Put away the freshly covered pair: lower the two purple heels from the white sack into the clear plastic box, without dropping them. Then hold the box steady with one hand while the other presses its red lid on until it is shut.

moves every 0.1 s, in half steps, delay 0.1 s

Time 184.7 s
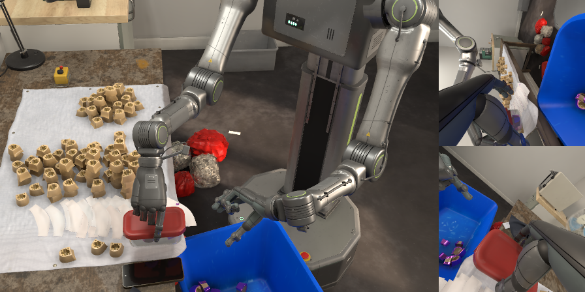C540 R464762481493600499510500400063t518499648i518609649m508553575r489549568l474548561e496718584 L511764481426565485523503403106t518507648i529383649m508382649r488452578l475453571e612737520

hold
hold
R501496502
hold
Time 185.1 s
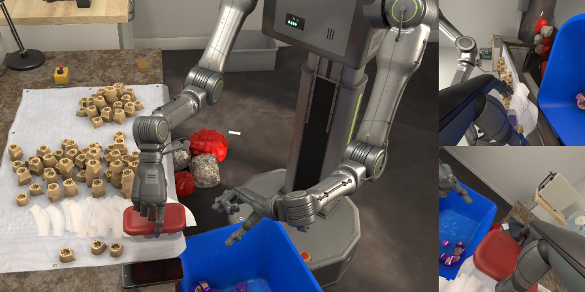C540 R464759482493600499510500400064t518499648i518609649m508553575r488550567l474549561e496718584 L511764481426565485523504403106t518507648i529383649m508382649r488452578l475453571e612737520

R502494504
R503486512
R505472524500502500500
R507456543
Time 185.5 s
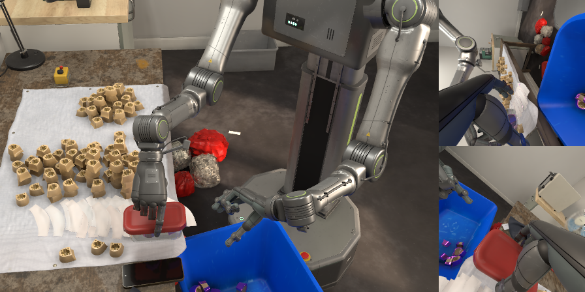C540 R465758482493600499510500400064t518499648i518609649m508553575r488550567l474549561e496718584 L511764481426565485523504403106t518507648i529383649m508382649r488452578l475453571e612737520

R509444560500504500500
R511438583502508499500
R510438601502514499500
R511446617502520499500
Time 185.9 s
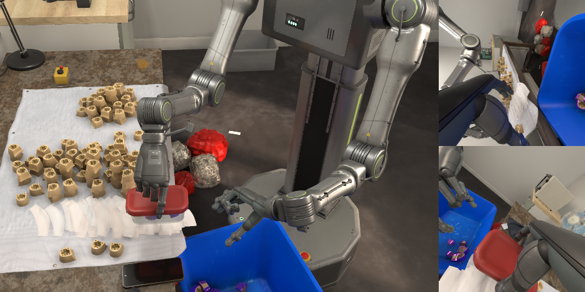C540 R466751491493600499507500400064t518499648i518609649m508553575r488550567l474549561e498724590 L511764481426565485523504403106t518507648i529383649m508382649r488452578l475453571e612737520

R509454626502524499500
R507464632502528499500
R506470634502534499500
R503480636502538499500
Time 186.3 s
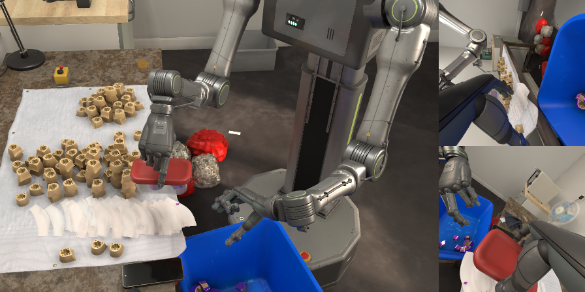C540 R467742514493600500492499400064t518499648i518609649m508553575r488550567l474549561e502733601 L511764481426565485523504403106t518507648i529383649m508382649r488452578l475453571e612737520

R503486636504542498500
R500492635504544498500
R498496631504546498500t501517501i500483500m500501500r500501500
R495502624503546501500
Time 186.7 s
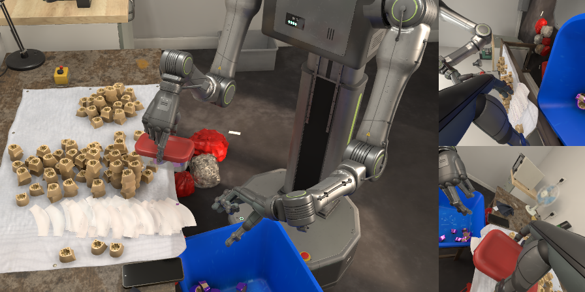C540 R468739537494600501467499406064t518499648i518609649m508553575r488550567l474549561e507741614 L511764481426565485523504403106t518507648i529383649m508382649r488452578l475453571e612737520

R494508618503546501500
R492516610503546501500
R491520602502546499500
R490526596502546499500
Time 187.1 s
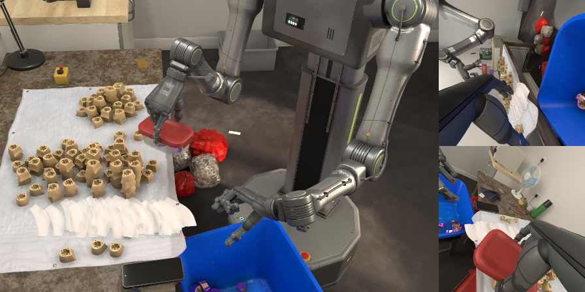C540 R467741555494600503446499416064t519499648i517609649m508554575r488551567l474549561e513747626 L511764481426565485523504403106t518507648i529383649m508382649r488452578l475453571e612737519

R488528592502546499500
R487532590503546501500
R487532588503544501500
R486534586503544501500
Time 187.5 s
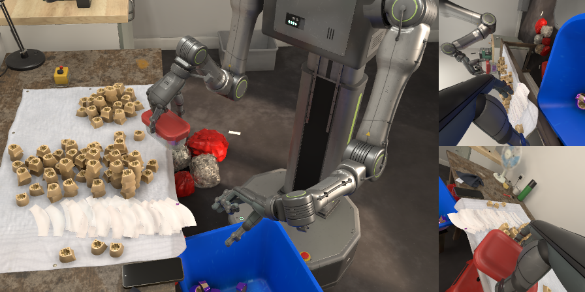C540 R465746572496600505423500436064t519499648i517609649m508554575r488551567l474549561e520750637 L511764481426565485523503403106t518507648i529383649m508382649r488452578l475453571e612737519

R485534585503542501500
R483536581503540501500
R482536575501536502500
R482538570500534500500
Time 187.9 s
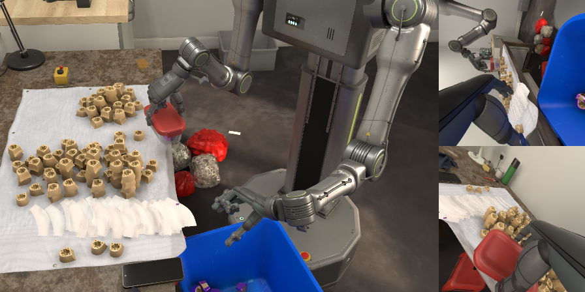C540 R463752585497600506411500455064t519499648i517609649m508554575r488551567l474549561e524752648 L511764481426565485523503403106t518507648i529383649m508382649r488452578l475453571e612736519

R480540569500534500500
R478542570500534500500
R477544568501534502500
R480544565501530502500
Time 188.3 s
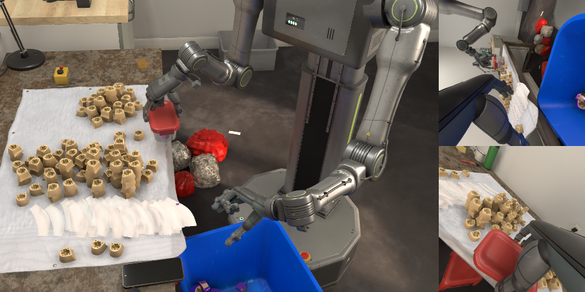C540 R459759597499600506403500474064t519499648i517609649m508554575r488551567l474549561e526752660 L511764481426565485523503403106t518507648i529383649m508382649r488452578l475453571e612736519

R483544557503526501500
R486544540500518500500
R490544525500510500500t499517501i501483501
R494538512
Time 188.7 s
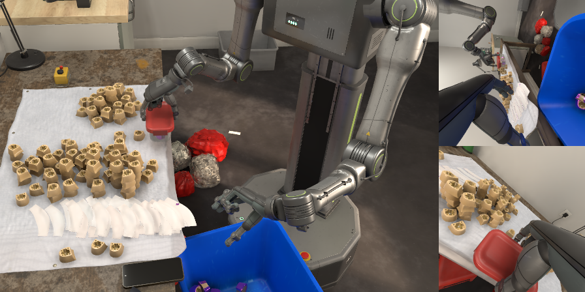C540 R456768607500600507400500491064t519499648i517609649m508554575r488551567l474549561e526752669 L511763481426565485523503403106t518507648i529383649m508382649r488452578l475453571e612736519

R498532505
R501522502
R501518502
hold
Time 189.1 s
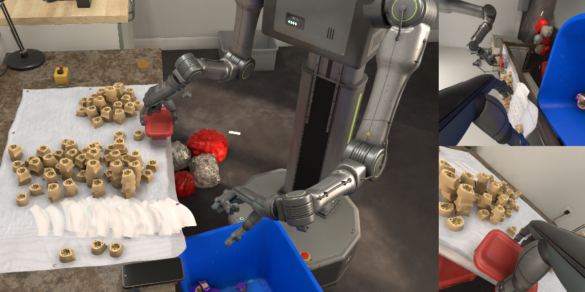C540 R455774608500600507400500492064t518499648i518609649m508554575r488551567l474549561e528751672 L511764481426566485523503403106t518507648i529383649m508382649r488452578l475453571e612736519

R501504502
hold
hold
hold
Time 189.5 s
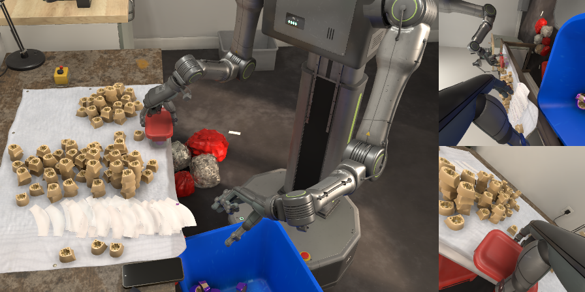C540 R455775609500600507400500492064t518499648i518609649m508554575r488551567l474549561e529751673 L511764481426565485523503403106t518507648i529383649m508382649r488452578l475453571e612736519

hold
R503500501
R503502501t501512501i501487501
Rt500504500i500496500
Rt500499500i500501500
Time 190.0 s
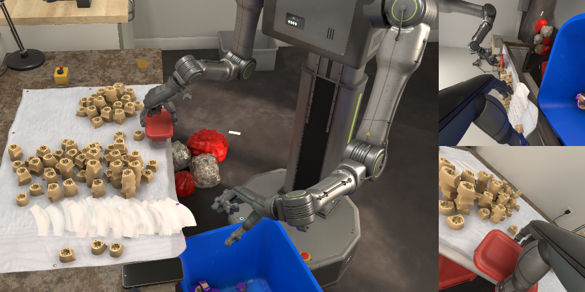C540 R455776609500600507400500492064t518499648i518609649m508554575r488551567l474549561e529751673 L511764481426565485523503403106t518507648i529383649m508382649r488452578l475453571e612736519

hold
Rt500499500
Ri500501500
Rt500497500i500503500
Rt500493500i500509500m500499504r500499502l500499502
Rt500493499i500507500m500498508r500496504l501497504
Rt500496500i500505500m500498509r500498507l501498506
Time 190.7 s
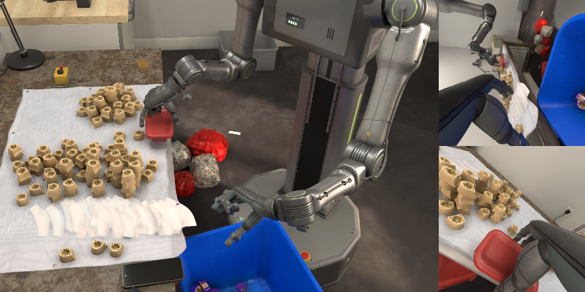C540 R455776608500600507400500492073t518494648i517616649m508554575r488551567l474549561e530751673 L511764481426565485523503403106t518507648i529383649m508382649r488452578l475453571e612736519

Rm500499508r500499504l501499503
Rm500500506r500500503l500500502
R501496502r500500502l500500502
R501484502r500500502
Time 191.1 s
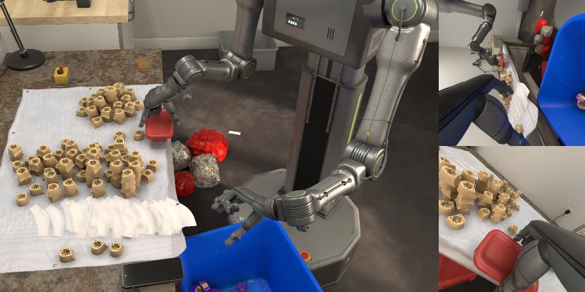C540 R455776609500600507400500492077t518490648i517619649m508552587r488548573l474547566e530751673 L511764481426565485523503403106t518507648i529383649m508382649r488452578l475453571e612736519

R501468502m500500501r500500502l501500502
R502452499r500500502l501500502
R500442500501500502500r500500502
R497434499501500506500r500500502l500500502
